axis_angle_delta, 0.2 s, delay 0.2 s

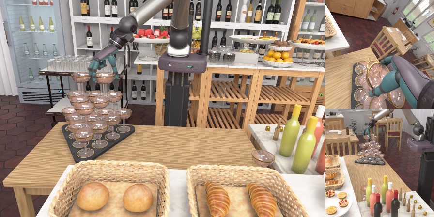R 580 -254 352, 0 0 -100, 60 -80 -1, 81, tips 15 -3 126, 24 95 126, 6 93 125, -10 42 56, -22 42 51. Base. Camera 1530 151 639, -91 -14 -39, -17 98 4

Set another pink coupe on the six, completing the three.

position: -0.2 -8.7 0.2; rotation: -0.03 -0.04 -1.00 8.6; gripper: 6.6; thumb: 0.1 1.7 0.2; index: 0.0 -0.6 0.1; middle: 0.0 -1.1 -0.1; ring: 0.0 -0.1 0.1; little: 0.0 0.0 0.0
